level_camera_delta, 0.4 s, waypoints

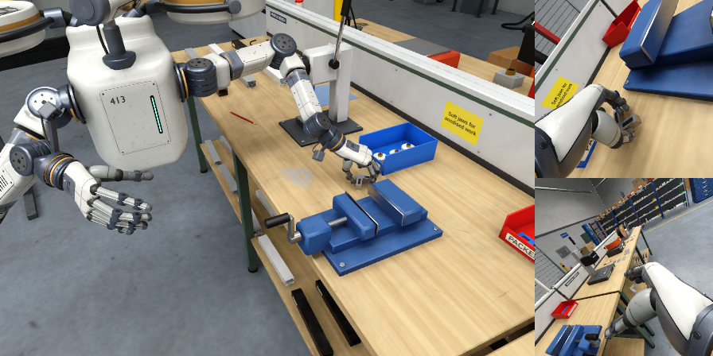R -235 388 508, 92 36 19, 24 -10 -96, 96, tips 15 -12 123, 21 106 124, 4 106 125, -13 107 122, -28 104 102. L 240 682 900, 20 98 8, -94 16 30, 35, tips 15 -22 124, 23 -72 125, 6 -72 125, -10 -40 66, -21 -39 59. Camera 1605, -4 59 81, 100 6 0

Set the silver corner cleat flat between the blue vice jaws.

R500500500 L500503500500500500490t500495500i500505500m500505500l500500500
